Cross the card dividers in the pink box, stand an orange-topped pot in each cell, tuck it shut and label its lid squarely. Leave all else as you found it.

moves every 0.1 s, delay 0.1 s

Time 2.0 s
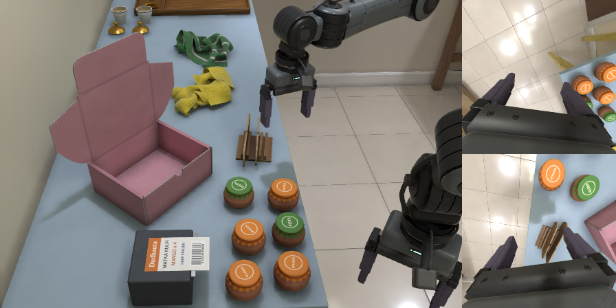C538 R534648470499600498409499460094e609594521 L565646355497600499414498550094e632546338

hold
R502500504501498501500
R504499511501495503500
R508499522502492505500
R511499532504488507500
R514498539505484508500
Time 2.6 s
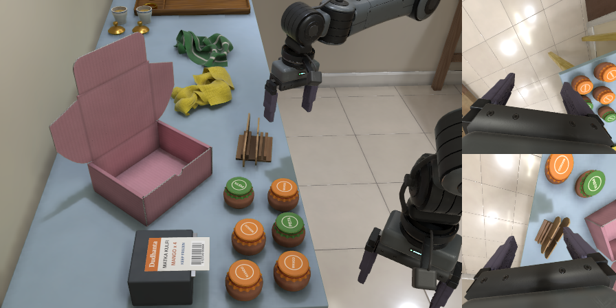C538 R536647477493600501413495451094e612597527 L565646355497600499414498550094e632546338

R516497544506482509500
R517497546506481510500
R517497547506481511500
R517497546506481511500
R516497546506481510500
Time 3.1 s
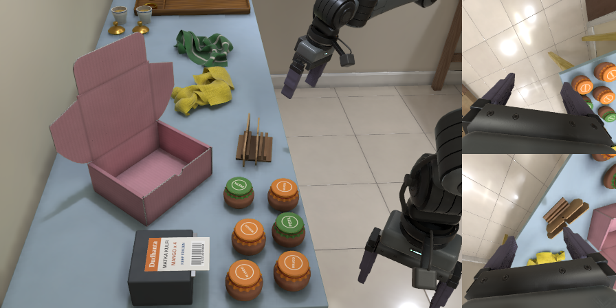C538 R545645502473596506438487423094e626599555 L565646355497600499414498550094e632546338

R515496543505483509500
R514497537505485508500
R511498528504488507500
R507498520502491505500
R504499511501495502500
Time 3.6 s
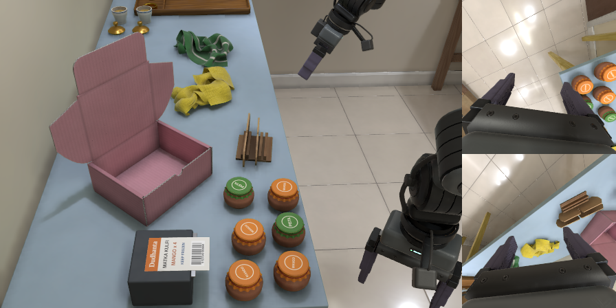C538 R552644522456590504465487407094e639589583 L565646355497600499414497550094e632546338

Re497495508
R499500500e493497506
Re498499501
Re501501499
Re501500500
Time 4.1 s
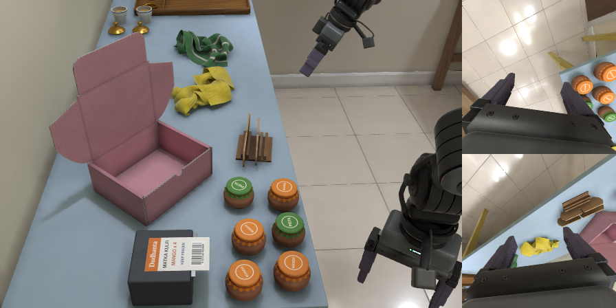C538 R553643524455589503468487406094e640586587 L565646355497600499414498551094e632546338

Re501500500
Re501500500
Re500500500
Re500500500
hold
R500498500 L500498500
R500491500e500491500 L500491500e500491500
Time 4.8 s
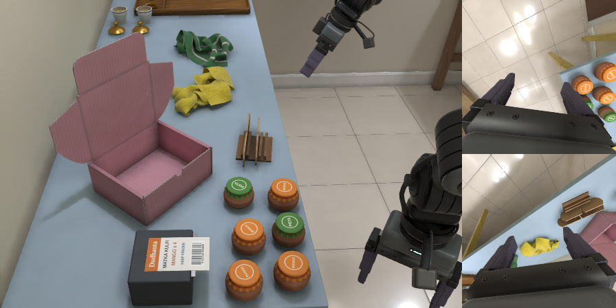C538 R553643524456590503467487406094e640586587 L565646355497600499414498550094e632546338

R500484500e499482501 L500483500e500483500
R499478500e501479500 L499477499e500478500
R500474500e504481497 L500474500e500477499
R501476500e502480498 L500477500e500478499
R500479500e500480500 L500480500e500479500
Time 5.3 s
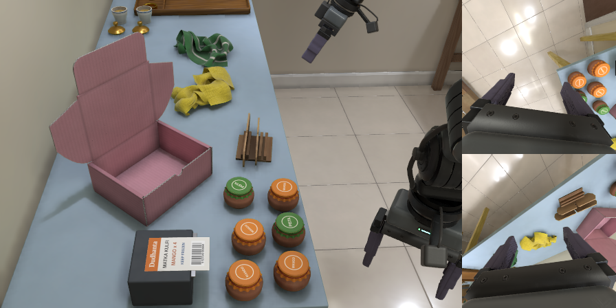C538 R553632524456590503468487406094e641578587 L565635355496600499414497551094e632537338

R499480500e499480500 L500481500e500480500
R500480499e499480500 L500480499e500480500
R500481500e500480500 L500480500e500480500
R500484501e498479502 L500483500e500482501
R500490500e496482503 L500491500e500488502
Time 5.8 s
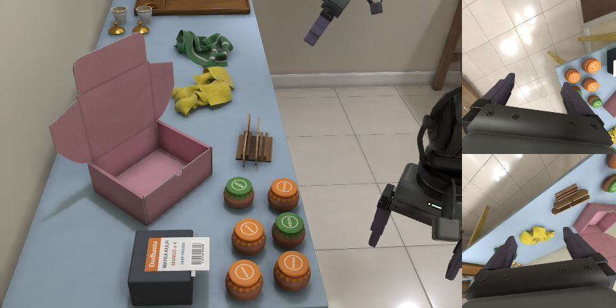C538 R553621524456590503467487406094e641567587 L565624355497600499414497551094e632525337

hold
hold
hold
hold
R500500500 L500499500
B503501499
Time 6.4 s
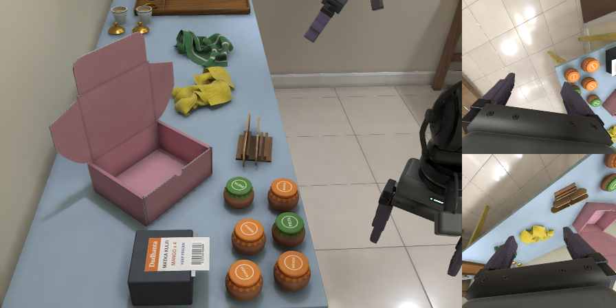C538 R553620524456590503467487406094e640562587 L565622355497600499414498550094e632522338

B510504497
B520508493
B531511490
B541514487
B549517485
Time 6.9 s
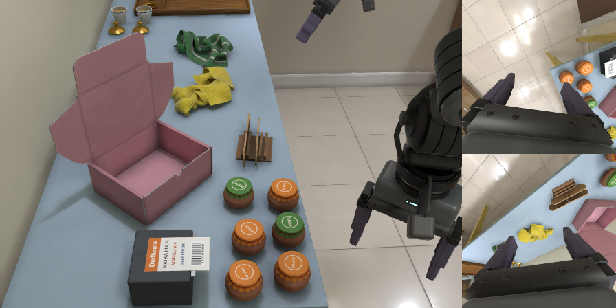C538 R546620522456590504466487407094e634562584 L555622353497600499415498552094e621522335

B554520483
B558521481
B560521480
B560521481
B558520482
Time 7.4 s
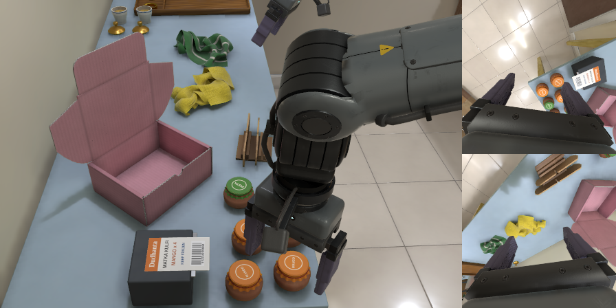C538 R519620517456589507459487410094e611562573 L517622348496600499418498558094e581522325

B554519483
B548517484
B540515487
B531511490
B521508493
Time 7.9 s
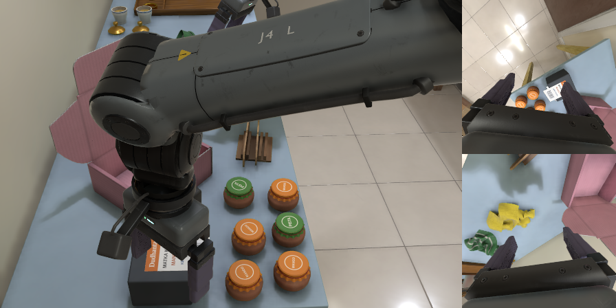C538 R493620514456589509454487412094e589562564 L480622346496600500422497563094e544522319

B511504496
hold
hold
hold
hold
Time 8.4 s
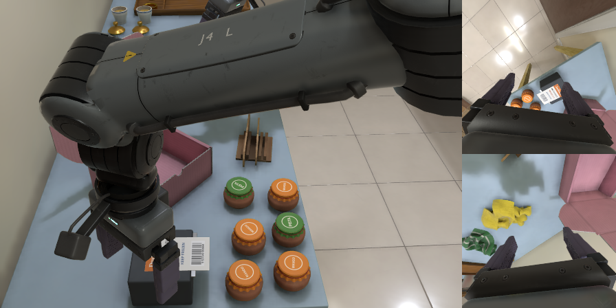C538 R488620514457590510453487413094e584562562 L473622346497600500423498564094e536522318

hold
hold
R502499506501502499500 L499502506501496500460
R505498513501505499500 L498505514503492500460
R508496521502508498500 L496509524504488500460
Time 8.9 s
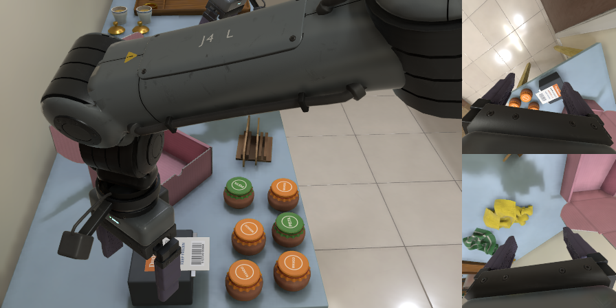C538 R489619515458590512450488414094e585562562 L472623347496600501420497561094e535523318

R510495526503509497500 L495512530505483500500
R511494528503510497500 L493513536507479501500
R511495527503510496500 L493514539508478501460
R508496521503508497500 L493515540508477500469
R505497513502505499500 L492515540508477500500
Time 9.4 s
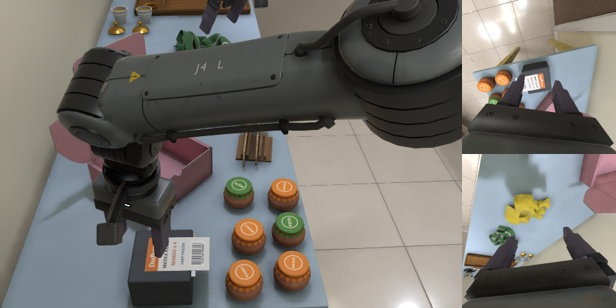C538 R494617529466591523436495424094e592562560 L469630366494599511404491528050e534533324

R502498508 L491515541508477501500
R501500502500501499500 L493515540507477501500
L493514539507477500500
L492514540508477500500
L491514540508478501500
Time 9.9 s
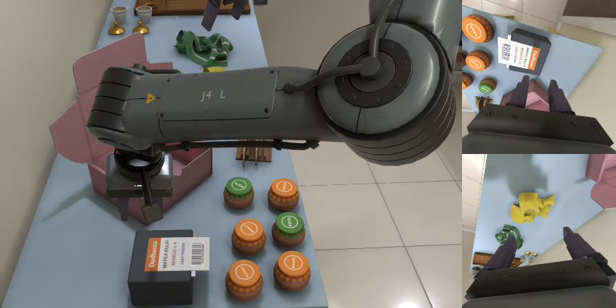C538 R495616532468591525433497426094e593562560 L464638388486597521402490481040e534546333

L492515539507477501500
L492515539507477501500
L492514540508477501500
L492514539508477501500
R500500500 L491515537507478501500
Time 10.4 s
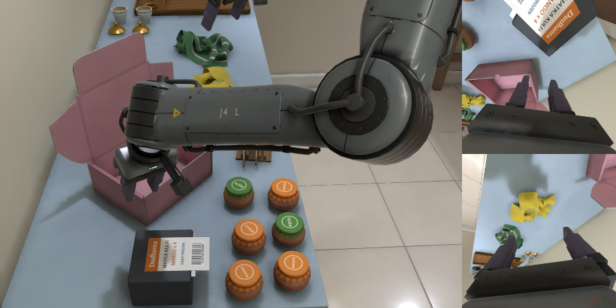C538 R495616532468591525433497426094e593561560 L460646411474593527420495440040e537559347

L491518532506483500500
L491521526504488500500
L491519516502493501500
L493514508
L496507502
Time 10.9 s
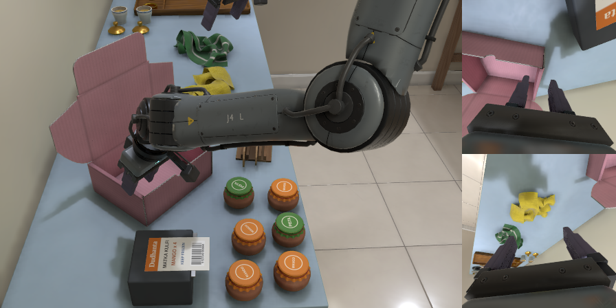C538 R495616532468591525433497426094e593561560 L455657425467591527438500422040e537568362

hold
L501500500
hold
hold
hold
L498508501
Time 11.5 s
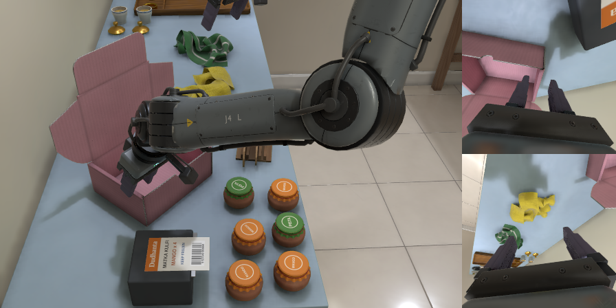C538 R495616532468591525433497426094e593562560 L454658425467590527438500422040e536568363

L496516502
L494520505
L493521506
L493518506
L495514504
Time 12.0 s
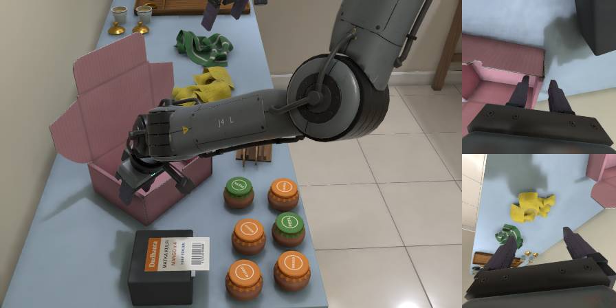C538 R495616532468591525433497426094e593561560 L452666427467590527438500422040e533569369

L497508502
hold
L500500500
L501500500500500500460
L500501500
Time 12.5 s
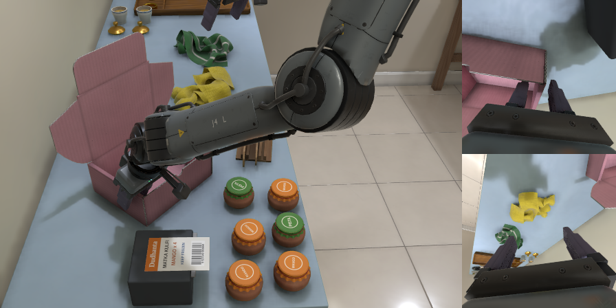C538 R495616532468591525433497426094e593561560 L450670428467590527438500422040e530569373

hold
hold
hold
hold
hold
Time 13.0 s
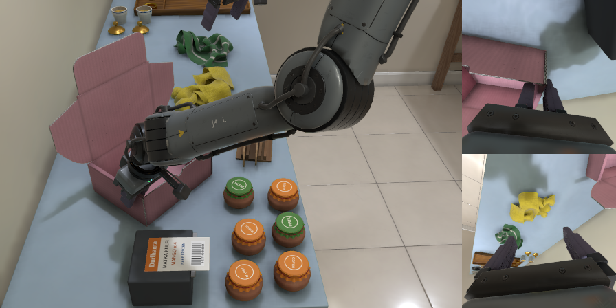C538 R495616532468591525433497426094e593562560 L450670428467590527438500422015e530569373

hold
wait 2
L502493500500498500500
L504487499500496500500
L510490498501490500500
L516495498501485500500
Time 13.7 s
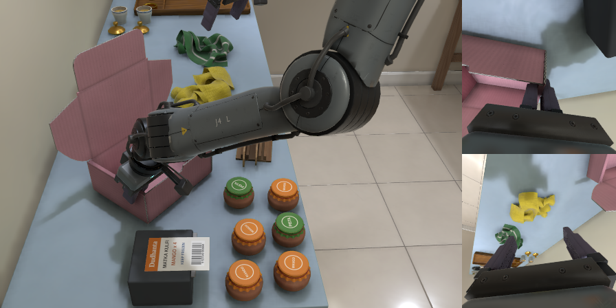C538 R495616532468591525433497426094e593562560 L451667428466591525440500420013e532570371

L520498498500482500500
L520498498500481500500
L520499500501481501500
L521500501501481501500
L521501503500481500500
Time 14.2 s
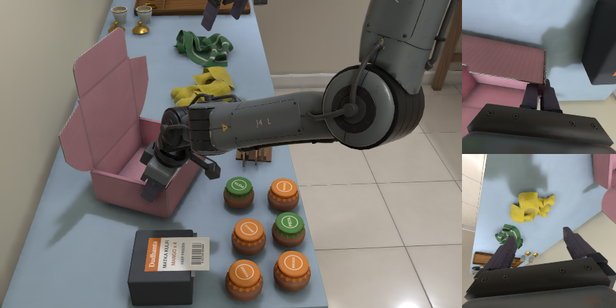C538 R495616532468591525433497426094e593562560 L461666427459590513470500404013e546573370

L519502504500482500500
L515503503500485500500
L512505502500489500500
L506508501500494501500
L502509501500498501527
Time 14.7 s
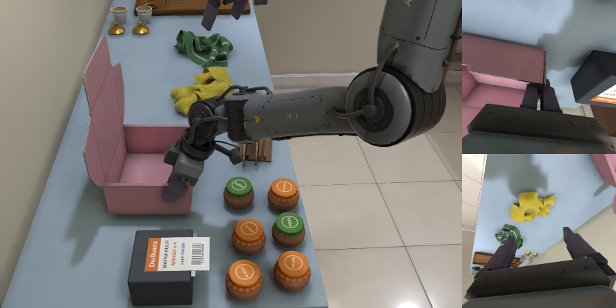C538 R495616532468591525433497426094e593562560 L471667428458591499501500400013e553575376

L500506500
hold
hold
L500501500
hold
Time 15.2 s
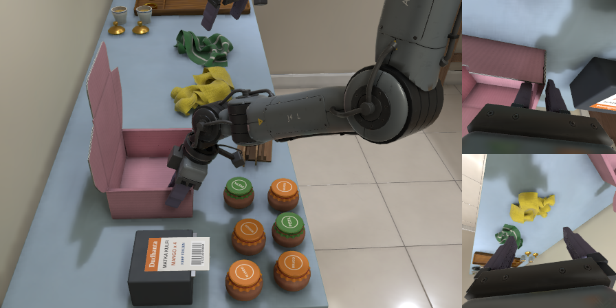C538 R495616532468591525433497426094e593561560 L471670428457590499503500400037e553575377

L500500500
hold
hold
L504492500
L508483500500500500478
L514473501500501500500e509496481
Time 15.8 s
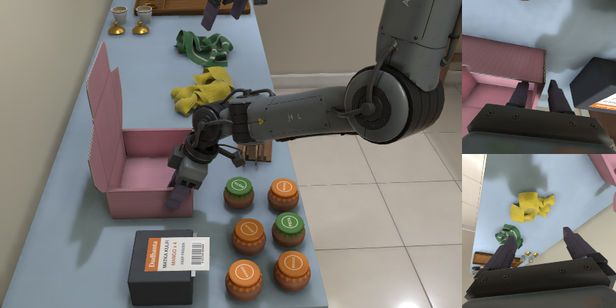C538 R495616532468591525433497426094e593562560 L472669428457590499503500400040e554575376

L518468506500504500500e510494477
L519477514500513499500e507495481
L518490523500522499500
L517497527500525500500
L517499527500525500500
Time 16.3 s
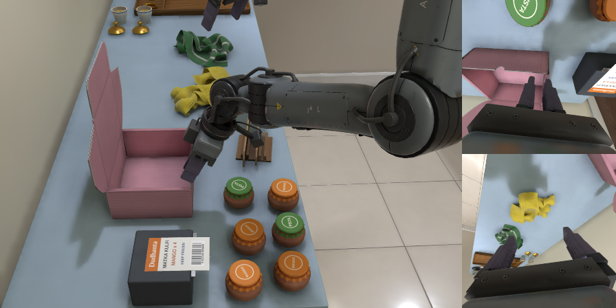C538 R495616532468591525433497426094e593562560 L481657434458591507484500401018e558573367

L517500526500525500500
L517500526500526500500
L517500527500526500500
L516499527501525500500
L517500526500525499500
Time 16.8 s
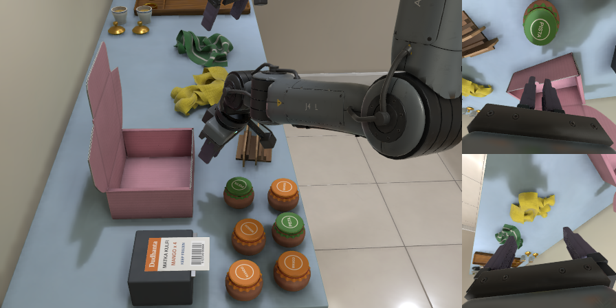C538 R495616532468591525433497426094e593562560 L491656449466590525439499421018e555572365

L518500525500526499500
L518499525500525500500
L518499525500525500500
L518500526500525499500e481501512
L518500525500525499500
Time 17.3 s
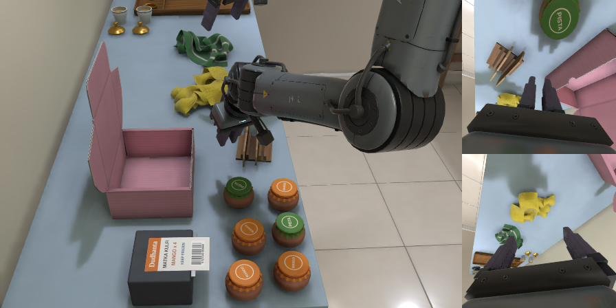C538 R495616532468591525433497426094e593562560 L501656463482591538409499459018e548572368

L518499524500525499500
L518501523500525500500
L514510522500520500500
L510518518500514499500
L506519512500508499500
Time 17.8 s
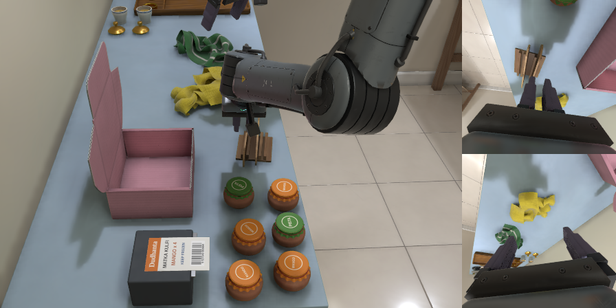C538 R495616532468591525433497426094e593562560 L510658477501591542400500503018e538573378

L502516506
L501510502
hold
hold
hold
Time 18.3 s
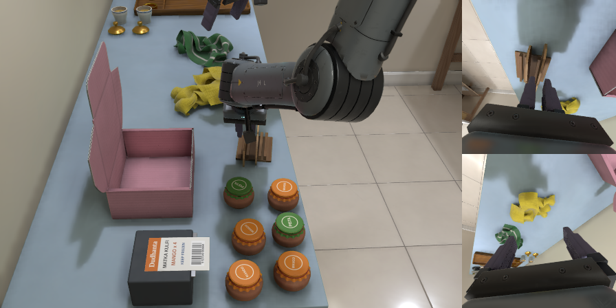C538 R495616532468591525433497426094e593562560 L512665480505591542401500510018e536574385

hold
L500505502500500501500
L500511504
L500514505
L500514505
L500512505
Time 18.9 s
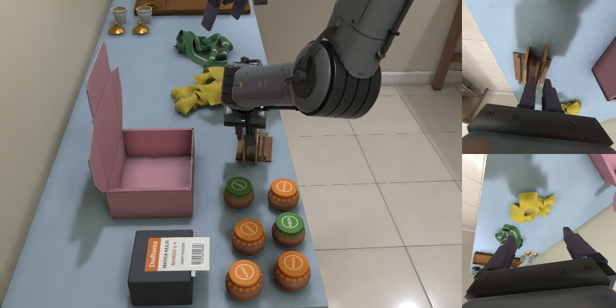C538 R495616532468591525433497426094e593562560 L512669482504591542401500510018e536574387

L501510504
L501505503
hold
hold
L500500499500500500482
L500501500
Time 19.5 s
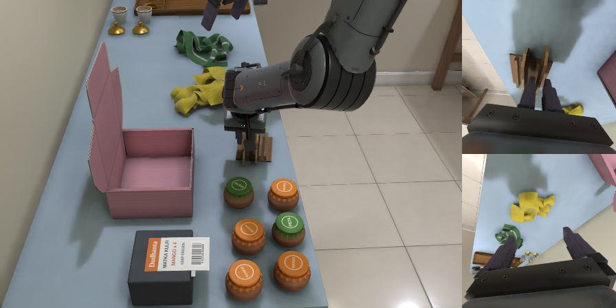C538 R495616532468591525433497426094e593562560 L512673484504591542401499510018e536574392

hold
hold
hold
hold
L500492500
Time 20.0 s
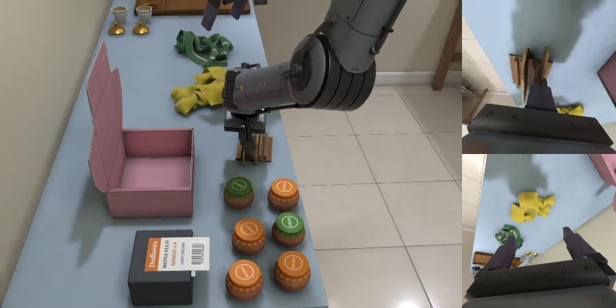C538 R495616532468591525433497426094e593562560 L512673484504591542401500510003e536574392

L500483499
L500473497
L498464497
L490461492
L481463486500499500500
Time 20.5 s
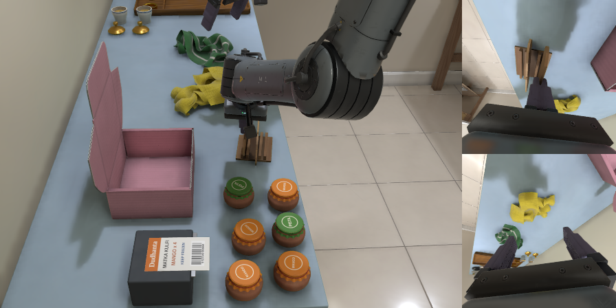C538 R495616532468591525433497426094e593562560 L512662483504591542400499510003e537574385

L469474480500498500500
L461488476500497500500
L457495473500497499500
L457498473500497499500
L457498473500496500500
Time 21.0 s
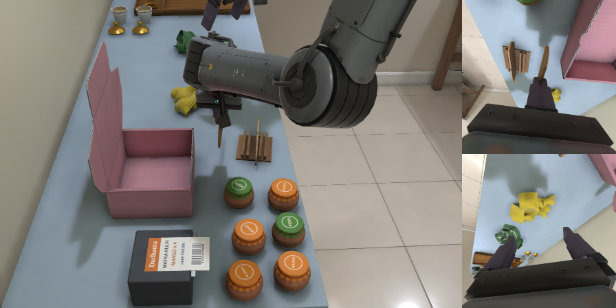C538 R495616532468591525433497426094e593562560 L495650471502591542400500506003e531571377

L457498473500496500500
L457499473500497500500
L457499473500497500500
L462498475500497500500
L467498479500497500500
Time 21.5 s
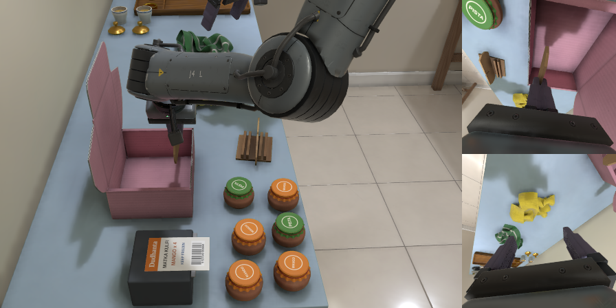C538 R495616532468591525433497426094e593562560 L471649456500591542400500499003e521566374

L476499485
L485499491500499500500
L493500496
hold
hold
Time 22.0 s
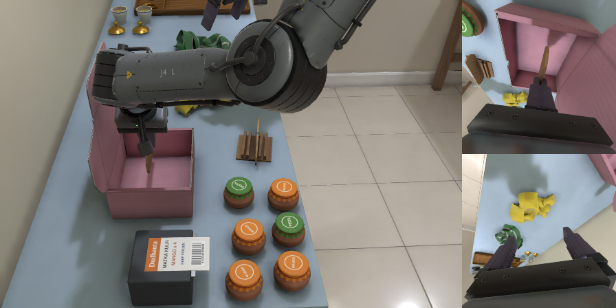C538 R495616532468591525433497426094e593562560 L459648449499591542400500496003e515562374

L500500500
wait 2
L500508500
L500517500
L500525500
L499531499
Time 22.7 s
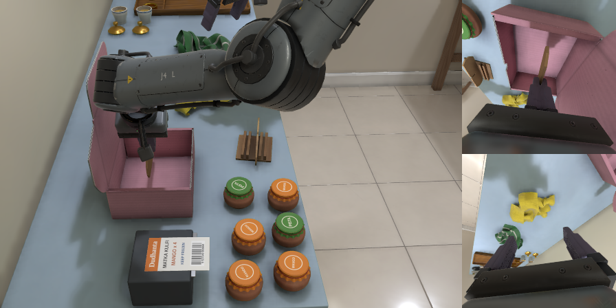C538 R495616532468591525433497426094e593562560 L459652449499591542400500496003e515563376

L499534499
L499533499
L500527499499500500500
L500520500
L500514500
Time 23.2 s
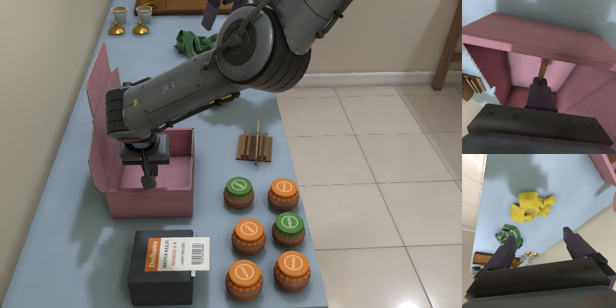C538 R495616532468591525433497426094e593562560 L459669448499591542400500496003e512563387

L500510500500500500522
L500506500
L500502500
hold
hold
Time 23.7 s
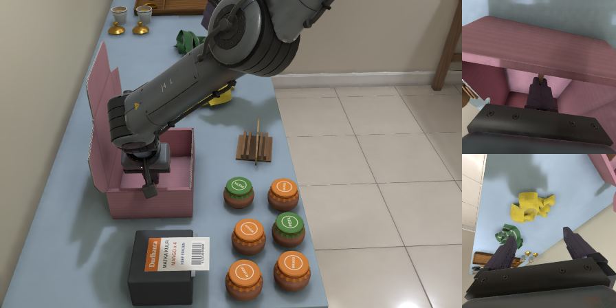C538 R495616532468591525433497426094e593562560 L459674448499591542400501497010e509561394

hold
hold
hold
hold
R501502497500496500460 L500493498
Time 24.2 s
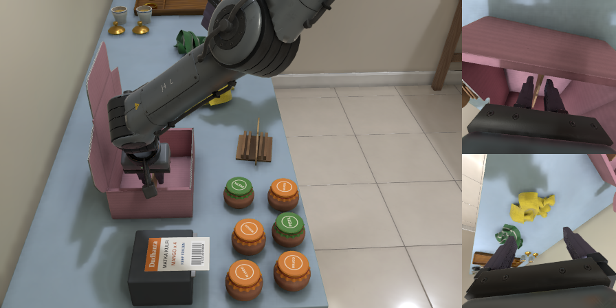C538 R495616532468591525433497426094e593562560 L459674448499591542400501497025e509561394

R502505494500492501460 L500485496
R504509490501487501460 L500481494
R506512488501481500500 L500477496
R506514485500478500460 L501470496
R508515482500476500460e500489514 L503466492500499501500
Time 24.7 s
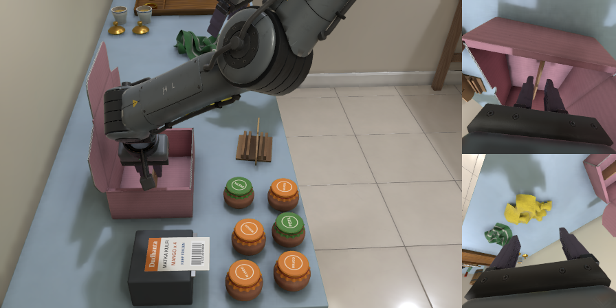C538 R497620528463591519449497414073e594558565 L458666447499591542400500496025e513563383

R508514483500476500472e496488516 L510468487499496504500
R508514484500477500500 L518472484499493508500
R509516482500477500500 L525479480499492510500
R508515483500476500500 L526485480498491511500
R508515484500476500500 L521490485499492509500
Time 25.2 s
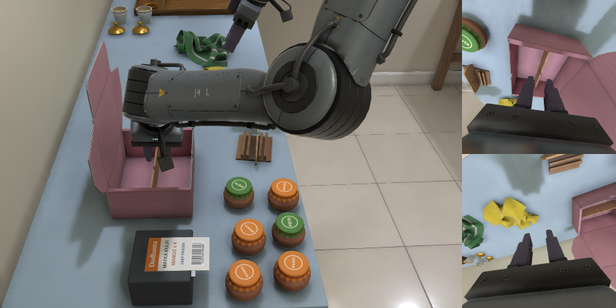C538 R501628519458591501492498400030e592553572 L466650439485591539401490488025e528564361

R509515483500476500500 L515494490500495506500
R509515482500475501500 L507497494500497503500
R509515482500475501500 L502499498500499501500
R510515483500476500500
R509514483500476500500
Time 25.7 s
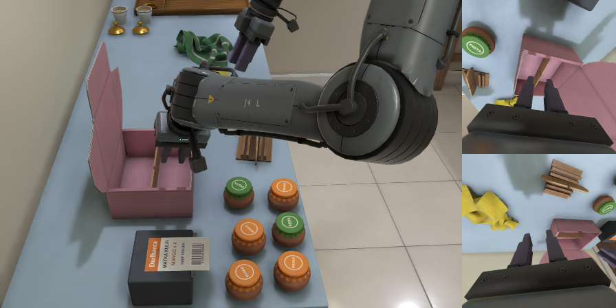C538 R506637509461590482539499408030e588551575 L473646434473589536404480479025e539563351

R510515483500475500500
R510516483500475500500
R510515484500476500500
R510515484500476500500
R511515484500475500500
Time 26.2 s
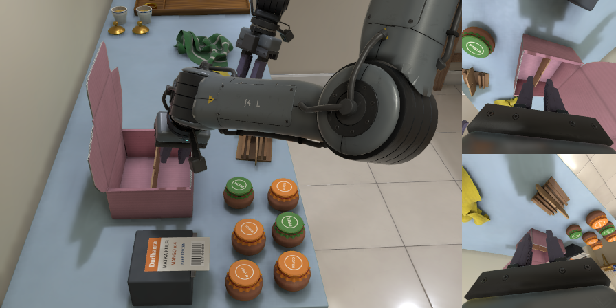C538 R512645500473590466577499436030e581553574 L473646434473589536404480479025e539563351

R511515483500475500500
R511515484501476500500
R510516485501477500500
R508520486500481500500
R506526487500486500500
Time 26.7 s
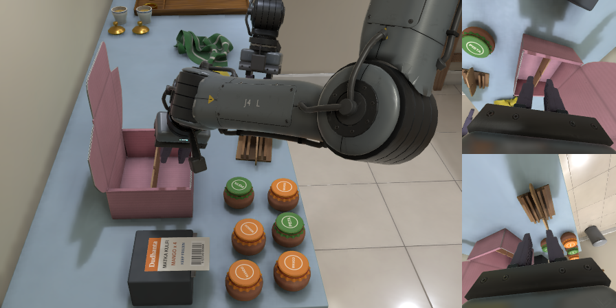C538 R518654491491591459598500478030e572558569 L473646434473589536404480479025e539563351

R504525490500492500500
R501519494
R500510498
R500503500
hold
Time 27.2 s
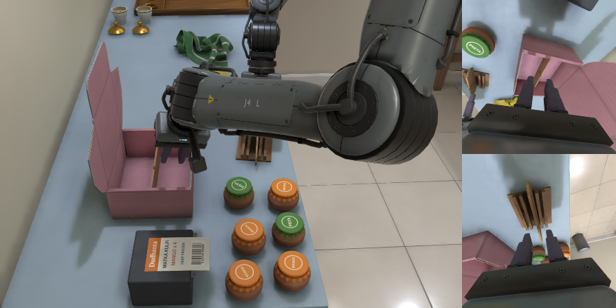C538 R519665486497590458600500492030e568563562 L473646434473589536404480479025e539563351

hold
hold
R500506498
R500511497
R500513495
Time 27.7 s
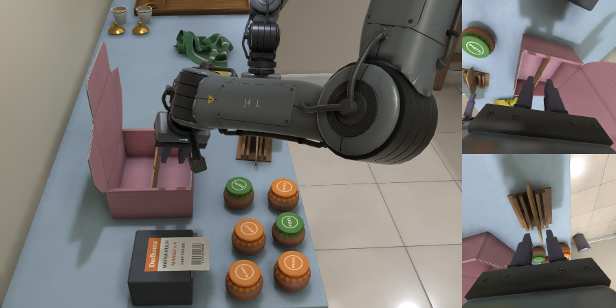C538 R519666486496591458600500492030e568564562 L473646434473589536404480479025e539563351

R499514494
R499513495
R499509495
R500505498
hold
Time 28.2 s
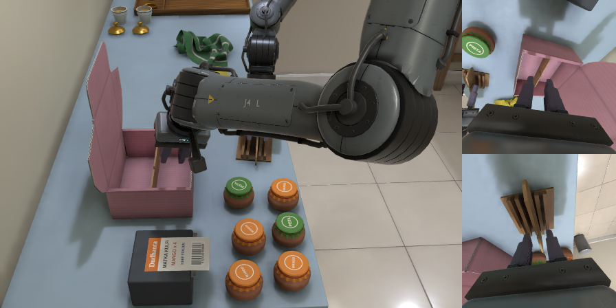C538 R519673483497591458600500492030e566566557 L473646434473589536404480479025e539563351

hold
R500500500500500500470
hold
hold
hold
hold
